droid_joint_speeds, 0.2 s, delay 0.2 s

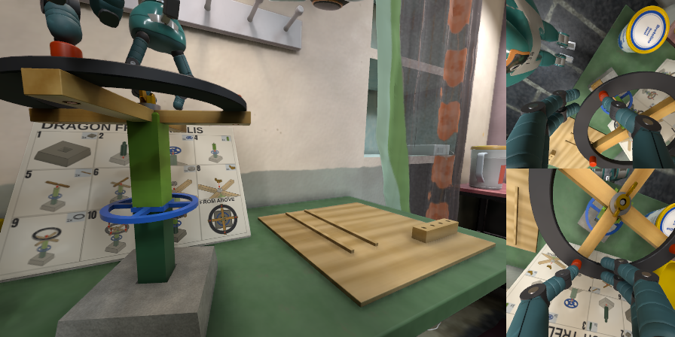R joints 122 49 -83 61 -68 104 128, 554 -162 320, 0 -1 -100, -4 100 -1, 32, tips 0 -26 147, 12 23 147, -12 22 147. L joints 152 36 -104 92 -37 77 84, 348 -55 320, 1 0 -100, 98 21 1, 32, tips 0 26 147, 12 -23 146, -12 -23 146. Torso joints 471. Base. Head -40 6. Camera 178 -59 229, 76 -64 -11, -64 -76 0

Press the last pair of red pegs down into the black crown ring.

[0.05, -0.06, 0.00, -0.19, 0.00, 0.09, -0.09, 0.76, 0.000, 0.009, -0.002, 0.000, 0.000, 0.000, 0.000, 0.000, 0.000, 0.01, -0.03, 0.03, -0.14, 0.03, 0.12, -0.04, 0.76, 0.000, -0.011, -0.003, 0.000, 0.000, 0.000, 0.000, 0.000, 0.000, 0.001, 0.000, 0.000, 0.00, 0.00, 0.00]
